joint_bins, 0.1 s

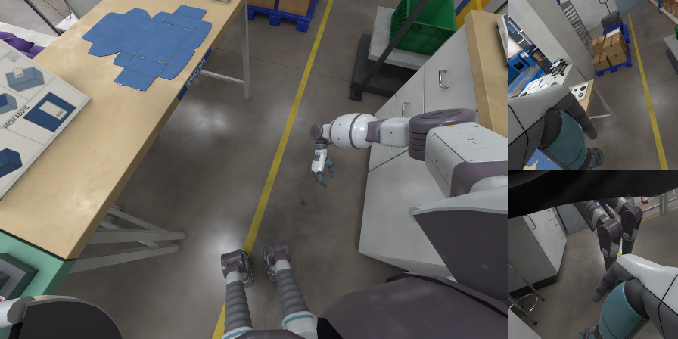R joints 76 45 -101 62 107 -93 -94, 386 -449 489, -63 -44 -64, -56 83 -2, 30, tips 21 23 153, 22 93 155, 9 54 93. L joints 151 9 -84 100 85 -94 87, 599 -214 1301, 1 0 -100, -100 6 -1, 7, tips 21 -39 153, 23 -78 155, 9 -55 93. Torso joints 413. Base. Head -12 69. Camera 199 -12 1338, 35 -8 -93, -21 -98 0

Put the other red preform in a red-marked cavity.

125 125 127 123 127 128 125 65 128 128 128 128 128 128 128 128 128 128 128 128 128 128 128 128 15 128 128 128 128 128 128 128 128 128 129 128 128 128 128 128
